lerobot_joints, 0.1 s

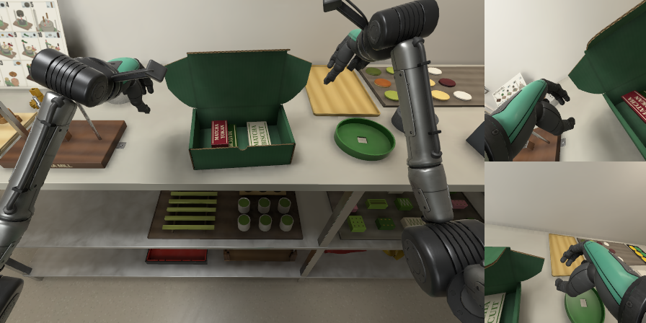R joints 47 15 -12 100 7 -86 44, 650 -209 1040, 34 23 -91, 87 -45 21, 36, tips 15 22 124, 24 72 125, 6 73 125, -10 40 66, -21 39 59. L joints 34 30 -16 118 12 -80 35, 588 216 1009, 38 -3 -93, -92 -14 -37, 36, tips 15 -21 124, 24 -72 125, 6 -72 125, -10 -40 66, -21 -39 60. Torso joints 252. Base. Head 0 41. Camera 134 0 1303, 67 0 -74, 0 -100 0
{"right_j1.pos": 47.3, "right_j2.pos": 14.8, "right_j3.pos": -11.6, "right_j4.pos": 99.8, "right_j5.pos": 6.8, "right_j6.pos": -86.1, "right_j7.pos": 44.1, "right_grip.pos": 38, "right_thumb_x.pos": 15.4, "right_thumb_y.pos": 21.5, "right_thumb_z.pos": 124.0, "right_index_x.pos": 24.0, "right_index_y.pos": 72.4, "right_index_z.pos": 125.0, "right_middle_x.pos": 6.2, "right_middle_y.pos": 72.7, "right_middle_z.pos": 125.4, "right_ring_x.pos": -10.0, "right_ring_y.pos": 40.4, "right_ring_z.pos": 66.1, "right_little_x.pos": -21.2, "right_little_y.pos": 39.4, "right_little_z.pos": 59.4, "left_j1.pos": 34.3, "left_j2.pos": 29.6, "left_j3.pos": -16.4, "left_j4.pos": 117.5, "left_j5.pos": 12.1, "left_j6.pos": -79.9, "left_j7.pos": 35.0, "left_grip.pos": 37, "left_thumb_x.pos": 14.7, "left_thumb_y.pos": -21.3, "left_thumb_z.pos": 124.0, "left_index_x.pos": 23.5, "left_index_y.pos": -72.2, "left_index_z.pos": 125.1, "left_middle_x.pos": 6.4, "left_middle_y.pos": -72.0, "left_middle_z.pos": 125.4, "left_ring_x.pos": -9.7, "left_ring_y.pos": -40.3, "left_ring_z.pos": 66.2, "left_little_x.pos": -21.1, "left_little_y.pos": -38.8, "left_little_z.pos": 59.9, "t1.pos": 252.2, "forward.pos": 0.0, "left.pos": 0.0, "turn_left.pos": 0.0, "pan.pos": 0.0, "tilt.pos": 41.4}

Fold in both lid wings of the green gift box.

{"right_j1.pos": 44.6, "right_j2.pos": 13.0, "right_j3.pos": -4.5, "right_j4.pos": 98.6, "right_j5.pos": 15.3, "right_j6.pos": -80.4, "right_j7.pos": 43.9, "right_grip.pos": 38, "right_thumb_x.pos": 15.6, "right_thumb_y.pos": 22.1, "right_thumb_z.pos": 123.9, "right_index_x.pos": 24.0, "right_index_y.pos": 72.4, "right_index_z.pos": 125.1, "right_middle_x.pos": 6.0, "right_middle_y.pos": 73.4, "right_middle_z.pos": 125.3, "right_ring_x.pos": -10.0, "right_ring_y.pos": 40.4, "right_ring_z.pos": 65.7, "right_little_x.pos": -20.9, "right_little_y.pos": 39.5, "right_little_z.pos": 59.4, "left_j1.pos": 33.0, "left_j2.pos": 25.6, "left_j3.pos": -8.5, "left_j4.pos": 113.5, "left_j5.pos": 20.1, "left_j6.pos": -75.6, "left_j7.pos": 39.2, "left_grip.pos": 38, "left_thumb_x.pos": 14.9, "left_thumb_y.pos": -21.4, "left_thumb_z.pos": 124.0, "left_index_x.pos": 23.4, "left_index_y.pos": -73.1, "left_index_z.pos": 125.0, "left_middle_x.pos": 6.4, "left_middle_y.pos": -72.0, "left_middle_z.pos": 125.3, "left_ring_x.pos": -9.8, "left_ring_y.pos": -40.4, "left_ring_z.pos": 65.6, "left_little_x.pos": -20.7, "left_little_y.pos": -39.6, "left_little_z.pos": 59.3, "t1.pos": 252.2, "forward.pos": 0.0, "left.pos": 0.1, "turn_left.pos": 0.0, "pan.pos": 0.0, "tilt.pos": 41.4}
